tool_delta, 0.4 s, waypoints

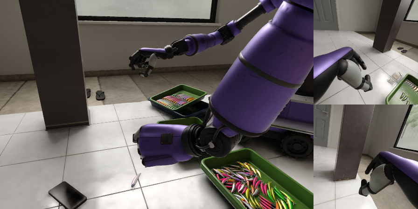R -129 335 1337, -54 81 -24, -82 -45 35, 14, tips 29 53 196, 30 111 198, 11 76 130, -17 70 115, -37 68 104. L 9 457 678, -4 72 69, 100 8 -2, 14, tips 29 -53 196, 30 -112 198, 11 -76 130, -17 -70 115, -37 -68 104. Camera 625, 1 39 92, 100 -2 0

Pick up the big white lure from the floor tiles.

R500500500500499500500t500500501i500500500m500500500r500500500l501500500 L452463508472461526500t500501500i500500500m500499500r500500501l501500500
